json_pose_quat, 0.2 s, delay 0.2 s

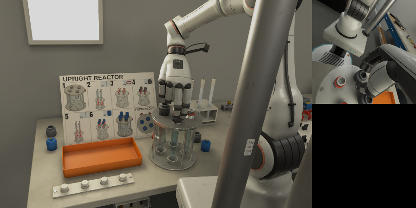R 397 145 239, 1 0 -100, -99 15 -1, 46, tips 21 32 176, 34 100 178, 9 99 178, -14 60 83, -31 58 75. Base. Camera -405 374 642, 89 -16 -42, -15 -99 7
{"arm": {"position": [0.397, 0.145, 0.239], "rotation": [0.002, -0.650, 0.760, -0.002], "gripper": 0.046, "thumb": [0.021, 0.032, 0.176], "index": [0.034, 0.100, 0.178], "middle": [0.009, 0.099, 0.178], "ring": [-0.014, 0.060, 0.083], "little": [-0.031, 0.058, 0.075]}, "base": [0.000, 0.000, 0.000]}

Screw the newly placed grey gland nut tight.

{"arm": {"position": [0.397, 0.146, 0.242], "rotation": [0.002, -0.894, 0.448, -0.004], "gripper": 0.047, "index": [0.033, 0.101, 0.178], "middle": [0.009, 0.100, 0.178], "ring": [-0.014, 0.057, 0.092], "little": [-0.031, 0.056, 0.082]}}
